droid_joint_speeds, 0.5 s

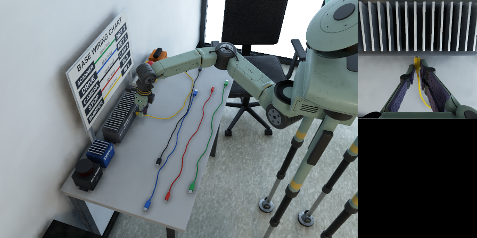R joints 40 99 -89 87 -89 84 47, 837 37 44, 18 0 -98, 1 -100 0, 13. Torso joints 600. Base. Camera 351 918 1093, 22 -63 -74, -95 -32 0

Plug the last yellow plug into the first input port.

[-0.03, 0.00, -0.01, -0.07, 0.00, 0.00, -0.04, 1.00, 0.000, 0.000, 0.000, 0.000]
